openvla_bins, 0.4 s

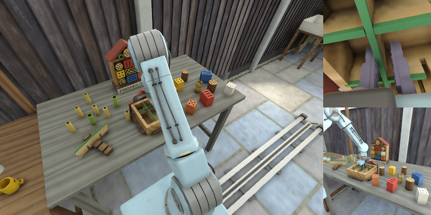R -52 -9 900, 0 67 74, 53 63 -57, 16. Base. Camera 715, 0 -67 -74

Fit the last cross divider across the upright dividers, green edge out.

127 117 118 128 128 128 57 128 128 128
